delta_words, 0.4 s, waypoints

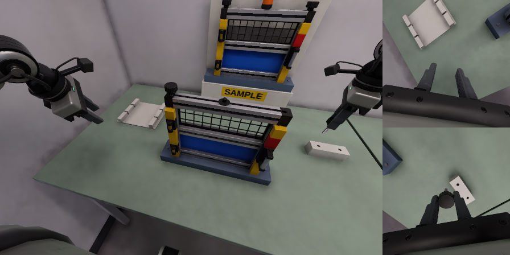R 436 304 329, 1 100 1, 63 -1 78, 30. L -290 285 345, 11 91 40, 48 31 -82, 41. Base. Head 15 45. Camera 480, 0 71 71, 100 0 0

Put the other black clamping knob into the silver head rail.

R left 42 up 66 near 13 ccw 34 close 9 L right 0 B500500500
